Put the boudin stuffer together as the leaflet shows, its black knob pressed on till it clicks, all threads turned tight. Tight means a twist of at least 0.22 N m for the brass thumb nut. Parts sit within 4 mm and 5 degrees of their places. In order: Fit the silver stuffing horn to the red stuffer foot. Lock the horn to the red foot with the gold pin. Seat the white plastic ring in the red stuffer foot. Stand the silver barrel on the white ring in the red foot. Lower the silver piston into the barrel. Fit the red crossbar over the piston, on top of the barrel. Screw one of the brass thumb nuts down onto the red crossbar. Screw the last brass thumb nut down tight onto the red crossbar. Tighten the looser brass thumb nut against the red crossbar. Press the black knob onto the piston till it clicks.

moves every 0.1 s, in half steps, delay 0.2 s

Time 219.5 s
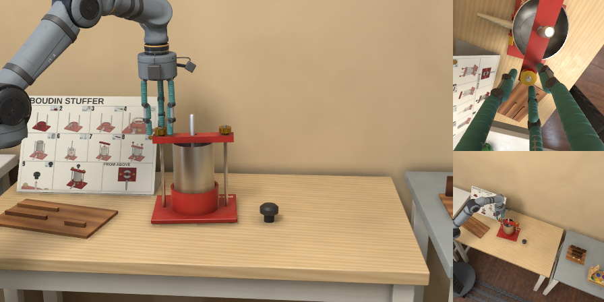C518 R456617666500600500586500448047e417534623

R500468498500494500500
R500466498500480500500
R500470500500464500500
R500476502500448500500
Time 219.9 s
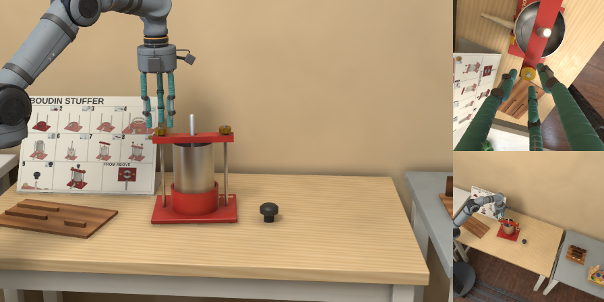C518 R455611666500600500589500454047e417533622

R500480500500438500500
R500482500500432500500
R500480500500432500500
R498482500498432500500
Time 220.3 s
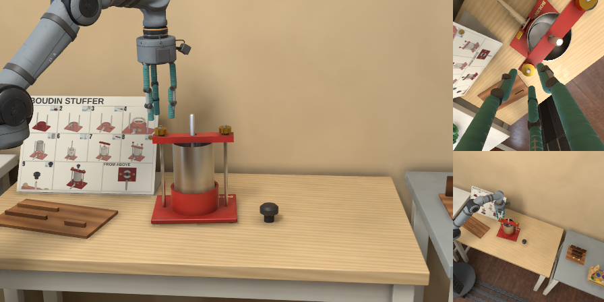C518 R456607666501600500600500496047e417533621

R498482500500430500500
R498482502500430502500
R498480500500432502500
R498482502500432500500
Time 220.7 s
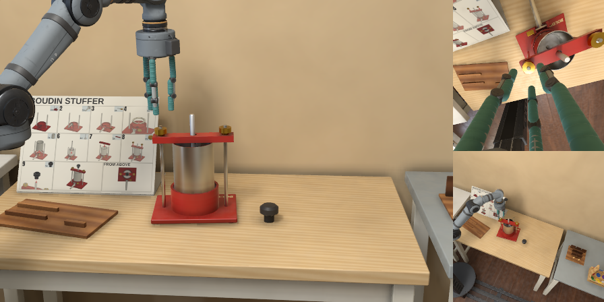C518 R455602667500600500589500546047e418533621

R498482502500430500500
R494482503500430500500
R494484503500432500500
R493488505500432500500
